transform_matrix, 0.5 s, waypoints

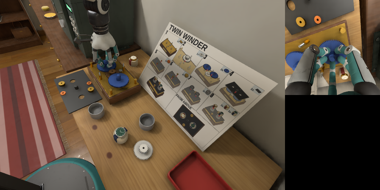R 515 333 81, 0 0 -100, 90 44 0, 32, tips 0 -24 146, 23 -8 147, 14 19 146, -14 20 147, -23 -7 147. Camera 396 -240 505, 33 57 -76, 89 -45 5
matrix: -0.437 0.900 -0.002 0.515 0.900 0.437 0.001 0.333 0.002 -0.001 -1.000 0.081; gripper: 0.032; thumb: 0.000 -0.024 0.146; index: 0.023 -0.008 0.147; middle: 0.014 0.019 0.146; ring: -0.014 0.020 0.147; little: -0.023 -0.007 0.147

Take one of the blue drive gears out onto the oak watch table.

matrix: -0.437 0.900 -0.001 0.515 0.900 0.437 0.002 0.333 0.002 0.000 -1.000 0.082; gripper: 0.019; thumb: 0.000 -0.017 0.147; index: 0.016 -0.005 0.147; middle: 0.010 0.014 0.147; ring: -0.009 0.013 0.147; little: -0.016 -0.005 0.147
